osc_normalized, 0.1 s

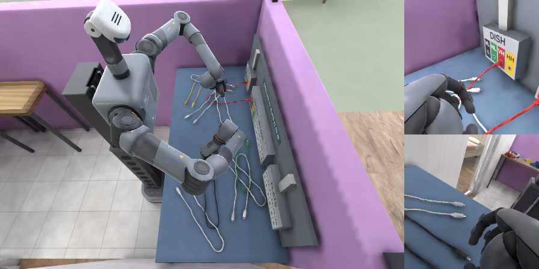R 378 -181 87, 8 -28 -96, -98 -17 -3, 15, tips 18 24 108, 26 67 109, 6 44 75, -13 40 67. L 480 264 137, 39 -13 -91, -13 -99 9, 6, tips 18 -31 107, 25 -62 109, 6 -44 75, -13 -40 67. Base. Camera 368 -569 984, -3 53 -85, 100 -1 -4

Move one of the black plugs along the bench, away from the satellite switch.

[-0.055, 0.037, -0.056, 0.024, 0.002, -0.204, 0.69, 0.000, 0.000, 0.000, 0.000, 0.000, 0.000, 0.000, 0.000, 0.000, 0.000, 0.000, 0.000, 0.000, -0.003, 0.000, 0.002, -0.003, -0.001, 0.88, 0.000, 0.000, 0.000, 0.000, 0.000, 0.000, 0.000, 0.000, 0.000, 0.000, 0.000, 0.000, 0.000, 0.000, 0.000]
